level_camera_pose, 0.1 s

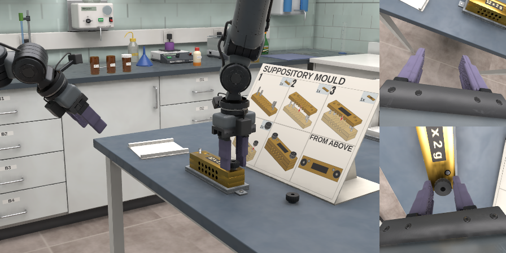R 104 370 1087, 0 100 0, 83 0 55, 37. L -236 278 1111, 50 74 44, 66 0 -75, 64. Base. Camera 438, 0 25 97, 100 0 0
R526592522500600500583500555037 L441570528550574544566500425064 B500500500

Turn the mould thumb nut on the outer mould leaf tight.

R526592522500600500583500555016
